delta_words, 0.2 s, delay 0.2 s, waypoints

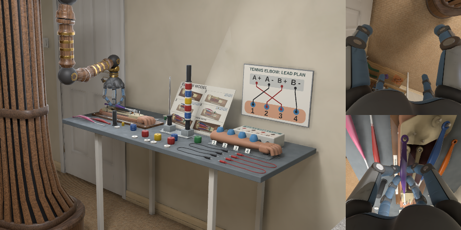R -377 600 2797, 0 100 0, 100 0 9, 27, tips 0 -24 178, 23 1 179, 1 23 178, -22 -1 179. L -1136 507 3069, 10 99 6, 47 1 -88, 195, tips 0 110 179, 110 0 179, 0 -110 179, -110 0 179. Base. Camera 706, 0 23 97, 100 -1 0

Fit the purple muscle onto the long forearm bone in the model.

R left 1 down 23 away 1 tipaway 0 close 14t500507497i488493494m495493496r510504495 L right 1 tipaway 0 B500501500
